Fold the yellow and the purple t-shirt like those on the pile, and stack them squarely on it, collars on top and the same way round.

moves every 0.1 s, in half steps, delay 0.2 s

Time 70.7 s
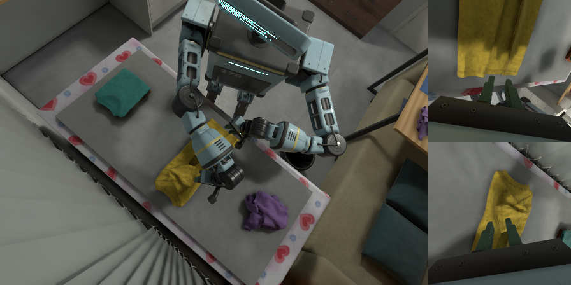C571 R527743282457590503410457512026e508685345 L561749345464589529430454555024e657703316

R508482525500490484500 L533486483491502488500
R508484529500490484500 L533486483489500488500
R504484530500490484500 L533488483489500488500
R501486527500492485500 L529490484493500489500
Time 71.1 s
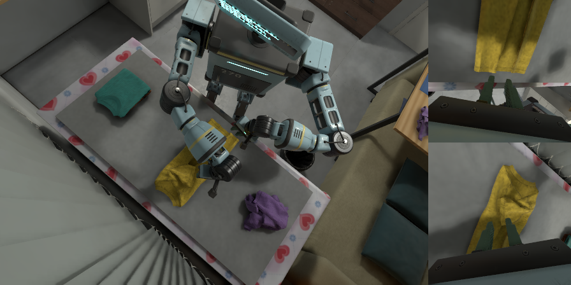C571 R529739287470595500405470504026e497682346 L568746341472594522427465559024e659697316

R501492520501494489500 L522494490496500491500
R501496512 L511496495
hold
hold
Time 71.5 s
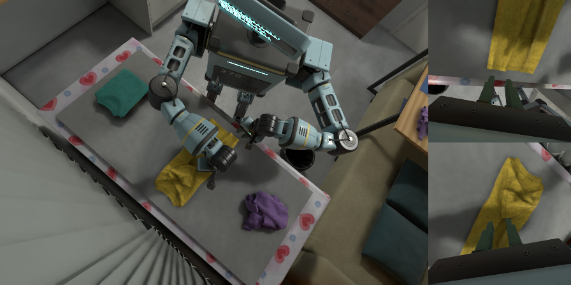C571 R530736293480598498402480498026e487681349 L574743338479596516425474560024e661693317

L500500500
hold
B501504493
B503510479
B505518464
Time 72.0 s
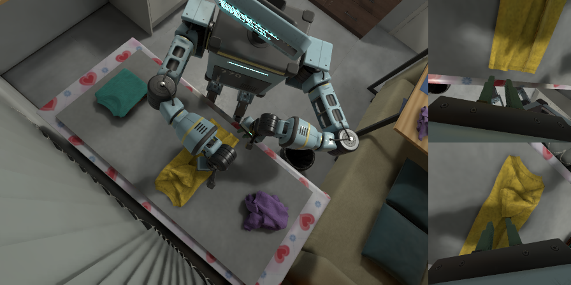C571 R530736293480598498402480497026e487681349 L575743337480597516425474560024e662693317

B508524452
B509529443
B510532436
B511533433
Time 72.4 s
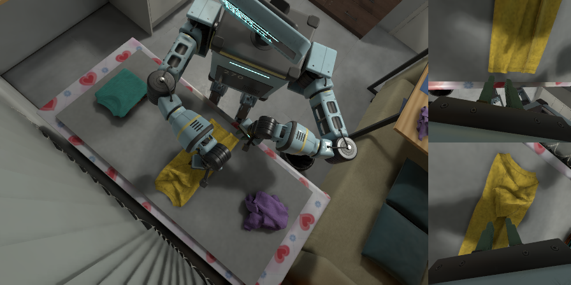C571 R524736295480598500402480507026e486681354 L573743334482597518431474567024e657693305

B511532434
B510530439
B508526447
B506520458
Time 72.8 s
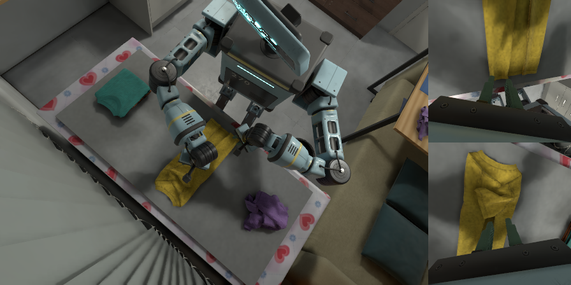C571 R512736299480598504405480525026e487681365 L568743328486597521445474579024e645693284

B504514472
B502506487
hold
hold
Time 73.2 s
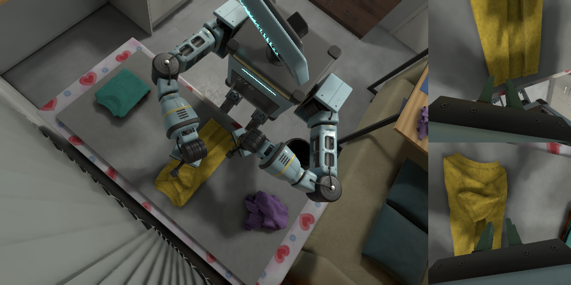C571 R505736303481598507409480537026e489681372 L564743325488597523456474586024e635693271

hold
hold
hold
hold
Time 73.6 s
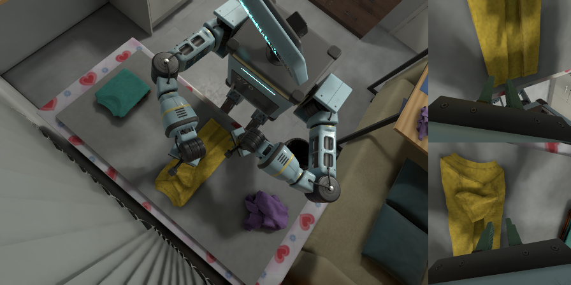C571 R504736304481598507410480538026e489681372 L563743325489597523456474586024e634693270

hold
R507502511499492498504
R516506523499484498500
R526510537499476496500
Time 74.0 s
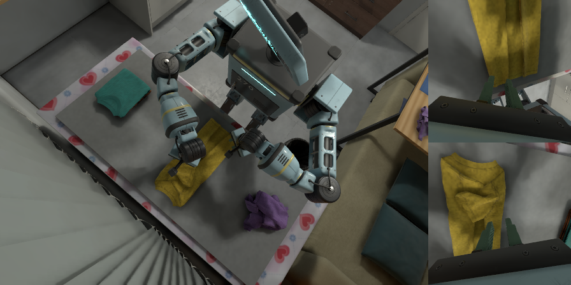C571 R505736303481598507410480538026e489681372 L564743325489597523456474586024e634693270

R532512545498470494500
R536512551498466494500
R536512551498466494500
R538514552498464494500e476500529
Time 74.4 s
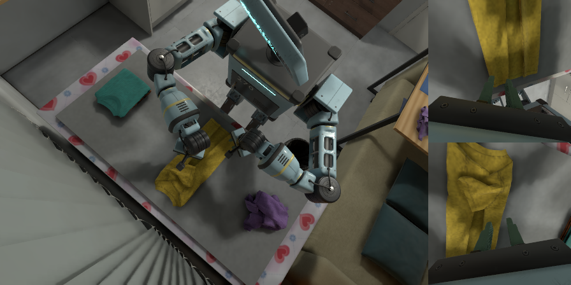C571 R510738310483598502404483522030e483682377 L564743325489597523456474586024e634693270

R538514552498464494500e478502528
R538512550498466494500
R536514551498466494500
R536512551499466496500
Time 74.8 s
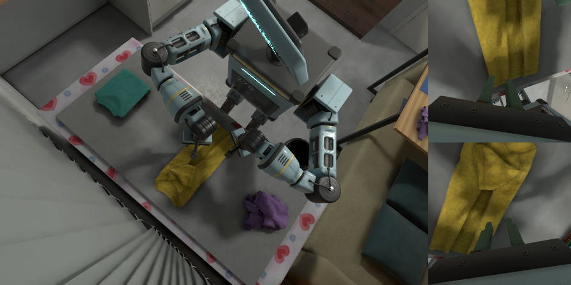C571 R518740321486599497401486496030e478683384 L564743325489597523456474586024e634693270

R538512550498466494500
R538512550498466494500
R538514550498466494500
R538512552498466494500e491504515
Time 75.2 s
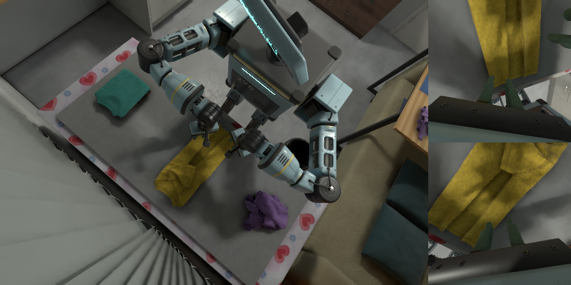C571 R526743332491599492405489472030e474686389 L564743325489597523456474586024e634693270

R538512552501466496500
R538512552501466496500
R538514552498464494500
R536514553498464494500
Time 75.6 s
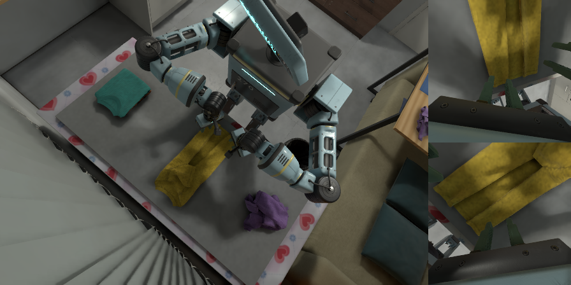C571 R534746343497599489415492449030e472687392 L564743325489597523456474586024e634693270

R536512551498468494500
R529508540499474496500
R522508529499480496500
R512504515
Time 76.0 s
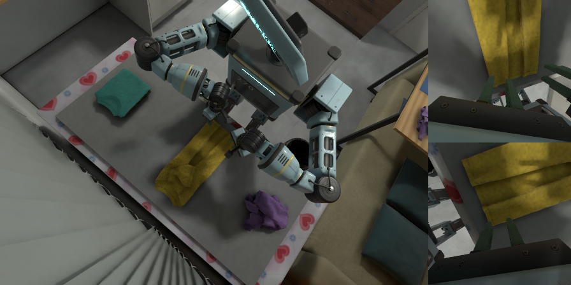C571 R542748355504599488430494428030e471690394 L564743325489597523456474586024e634693270

R503502505502496499500
hold
R500500500500500500500
hold
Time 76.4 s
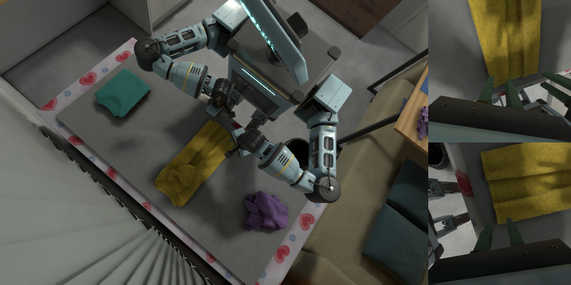C571 R545749359506599488438495422030e471692394 L564743325489597523456474586024e634693270

hold
hold
L499500502502498499500
L498502507504496501500
L495502512507494502500e502498499
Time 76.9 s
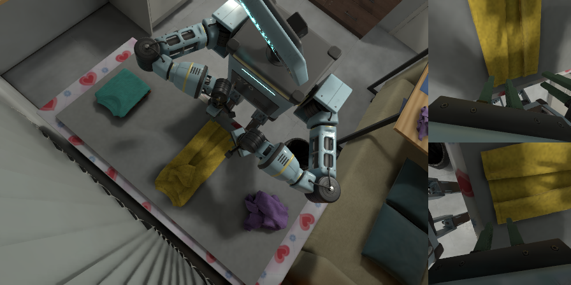C571 R545749359506599488438495422030e471692394 L564743325489597523456474586024e634693270

L493502514509494502500e502494499
L494502516511492501500e502496499
L490504519513488503500e504498499
L490504523516486504500e502500501
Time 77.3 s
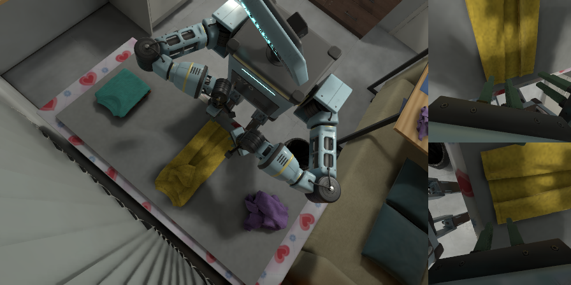C571 R545749359506599488438495422030e471692394 L563744328487595528453469583024e634693270

L488500526517486504500e504498501
L488500526519482503500e504498501
L487502528521480503500e504498499
L485500531523478502500e504498499
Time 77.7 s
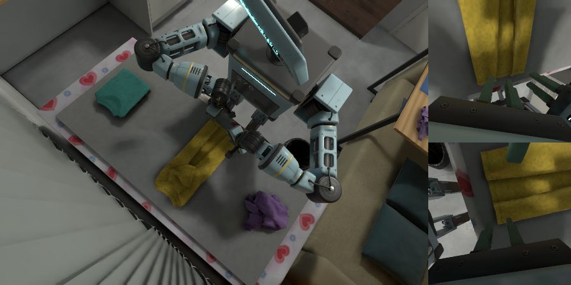C571 R545749359506599488438495422030e471691394 L560744333481591537445459573024e635693270

L481496532527476501500e506496498
L481494530530474503500e506496500
L478492528532472502500e508498500
L478490528533472500500e506498500
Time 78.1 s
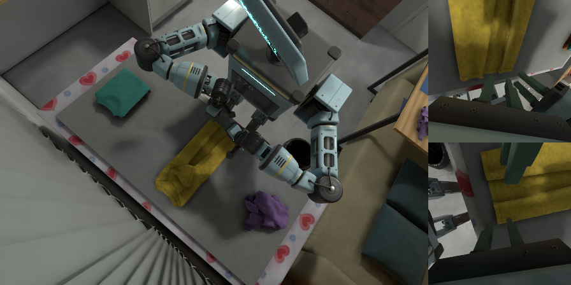C571 R545749359506599488437495422030e471691394 L557744339473583549435446554024e636692270

L476486527535470499500e508496498
L475486523539466498500e508498498
L474482519541464498500e510498499
L472478513541464498500e510496499
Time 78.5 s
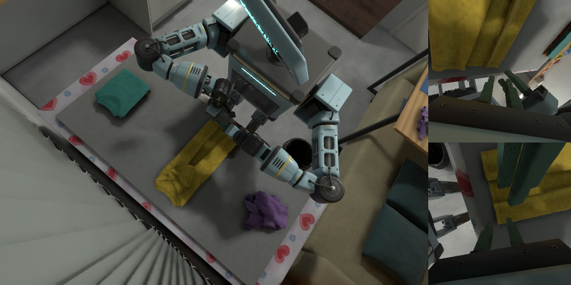C571 R545750359506599488437495422030e471691394 L552742345460569561426437523024e637691270

L473478507543462497500e510496499
R500502500 L471480499547460496500e508500500
L468474490547460498500e510496499
L470474481547458498500e510496499
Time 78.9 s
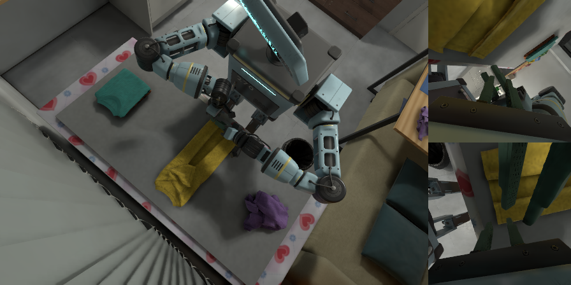C571 R545750359506599488437495422030e471692394 L546737348444550566424438482024e639691270

L473476474549456498500e510496499
L474476465551458497500e510496499
L471468466556458492500
L470456479566462485500
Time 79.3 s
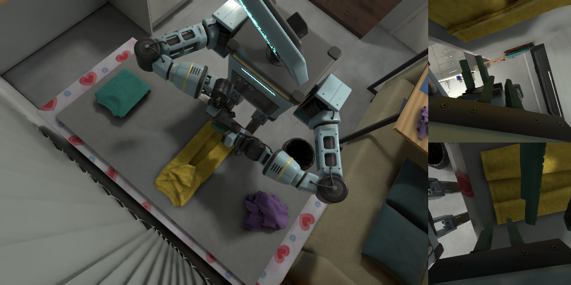C571 R545749359506599488437495422030e471692394 L540732343425529559435454439024e641690270

L467450486571466479500
L467456486574468477500
L470464481574466475500
L473474474572466473500
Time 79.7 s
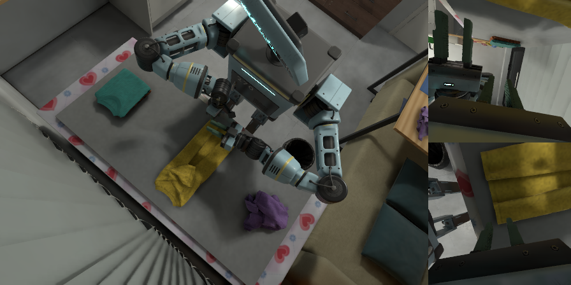C571 R545749359506599488437495422030e471692394 L533723338412513546453499411024e640689270

L476484471570464474500
L480496472569464472500
L485506473567466470500
L489514474565464471500
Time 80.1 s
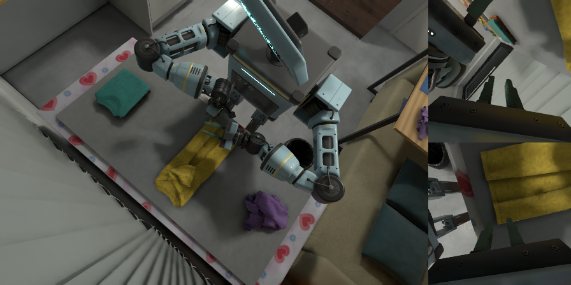C571 R545749359506599488438495422030e471692394 L527718333405511528482554417024e637689270

L495522474562464469500
L503528479560464468500
L510534483555464467500
L516540490553464466500
